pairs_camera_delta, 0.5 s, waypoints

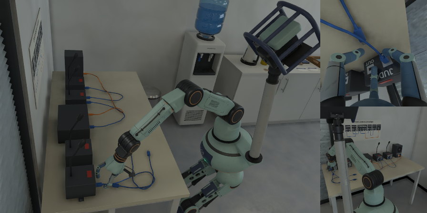R -256 347 1294, -49 76 42, -65 0 -76, 52, tips 0 -33 147, 28 16 147, -32 21 147. Base. Camera 1821, 14 -83 -54

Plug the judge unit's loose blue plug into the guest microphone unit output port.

position x=+33 y=+5 z=+14 rotation rx=+19.6 ry=+2.2 rz=-8.1 grip=-1 thumb thumb_x=+0 thumb_y=-1 thumb_z=+0 index index_x=+1 index_y=+0 index_z=+0 middle middle_x=+3 middle_y=-4 middle_z=+0 | base forward=+0 left=+0 turn_left=+0.0
